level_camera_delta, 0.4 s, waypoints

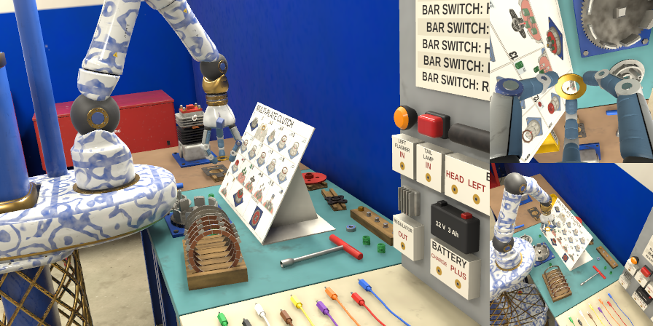R -98 406 1475, -1 100 0, -91 -1 42, 37, tips 0 -27 146, 23 12 146, -23 13 146. Base. Camera 1355, -2 28 96, 100 9 0

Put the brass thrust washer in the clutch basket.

R468552495500500500485t500506498i492496497m508495497 B500500500
